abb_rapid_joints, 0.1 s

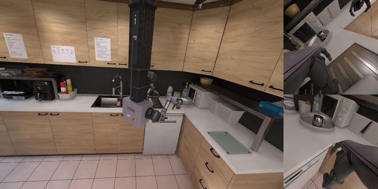R joints 50 -17 93 -18 -105 24, 634 -152 82, 6 25 -97, 94 -35 -3, 39, tips 15 10 116, 24 84 118, 5 43 74, -11 40 66, -27 38 59. L joints 71 6 60 31 -104 -37, 700 246 113, 0 0 -100, -68 73 0, 39, tips 15 -9 116, 24 -83 117, 5 -44 74, -11 -40 66, -27 -37 59. Torso joints 490. Base. Camera -828 -793 825, 70 62 -34, 68 -73 7
T_ROB_R: MoveAbsJ [50.0,-17.3,92.9,-18.2,-104.9,24.1], vmax, fine, tool0;
T_ROB_R: g_MoveTo 39.0;
T_ROB_R: Set_thumb [15.2,9.6,116.3];
T_ROB_R: Set_index [24.1,84.0,117.5];
T_ROB_R: Set_middle [5.0,43.2,73.7];
T_ROB_R: Set_ring [-11.3,40.1,66.1];
T_ROB_R: Set_little [-27.1,37.8,59.4];
T_ROB_L: MoveAbsJ [71.3,5.9,60.3,31.4,-104.2,-36.7], vmax, fine, tool0;
T_ROB_L: g_MoveTo 39.2;
T_ROB_L: Set_thumb [15.1,-9.2,116.3];
T_ROB_L: Set_index [24.0,-83.2,117.4];
T_ROB_L: Set_middle [5.0,-43.7,73.8];
T_ROB_L: Set_ring [-11.3,-40.2,65.8];
T_ROB_L: Set_little [-27.0,-37.4,59.2];
Set_torso [489.9];
Set_base [0.0,0.0,0.0];

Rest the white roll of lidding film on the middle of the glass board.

T_ROB_R: MoveAbsJ [49.9,-17.2,93.0,-18.0,-104.9,24.1], vmax, fine, tool0;
T_ROB_R: g_MoveTo 39.6;
T_ROB_R: Set_thumb [14.7,9.2,116.4];
T_ROB_R: Set_index [23.7,83.9,117.6];
T_ROB_R: Set_middle [5.0,44.1,73.0];
T_ROB_R: Set_ring [-11.3,40.1,66.2];
T_ROB_R: Set_little [-27.3,37.5,58.6];
T_ROB_L: MoveAbsJ [71.4,5.8,60.0,31.2,-104.2,-36.8], vmax, fine, tool0;
T_ROB_L: g_MoveTo 39.0;
T_ROB_L: Set_thumb [15.2,-9.1,116.3];
T_ROB_L: Set_index [24.7,-83.1,117.4];
T_ROB_L: Set_middle [5.0,-43.7,73.4];
T_ROB_L: Set_ring [-11.5,-40.2,65.9];
T_ROB_L: Set_little [-27.4,-37.9,58.7];
Set_base [-11.8,-1.6,2.8];
